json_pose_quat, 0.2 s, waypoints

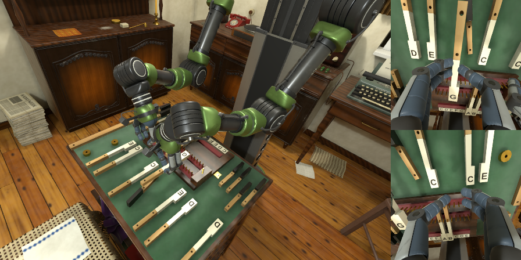R 579 -85 875, 0 -3 -100, -1 -100 3, 20, tips 0 -19 145, 12 18 146, -12 18 146. L 600 53 872, 2 3 -100, -1 -100 -3, 6, tips 0 11 144, 12 -11 146, -12 -12 146. Base. Camera 869 364 1397, -58 -47 -66, -70 71 11
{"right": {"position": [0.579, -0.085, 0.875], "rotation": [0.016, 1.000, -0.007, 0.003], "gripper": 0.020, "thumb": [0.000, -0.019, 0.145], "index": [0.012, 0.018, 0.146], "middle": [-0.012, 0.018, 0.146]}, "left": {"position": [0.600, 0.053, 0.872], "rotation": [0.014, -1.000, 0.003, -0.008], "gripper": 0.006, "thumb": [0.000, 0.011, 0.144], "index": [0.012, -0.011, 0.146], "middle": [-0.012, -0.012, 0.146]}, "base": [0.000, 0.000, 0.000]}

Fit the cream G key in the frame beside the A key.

{"right": {"position": [0.638, -0.112, 0.874], "rotation": [0.004, 1.000, -0.007, 0.005], "middle": [-0.012, 0.019, 0.146]}, "left": {"position": [0.547, 0.036, 0.875], "rotation": [0.028, -1.000, 0.003, -0.004], "gripper": 0.000, "thumb": [0.000, -0.017, 0.127], "index": [0.012, 0.012, 0.134], "middle": [-0.012, 0.012, 0.134]}}
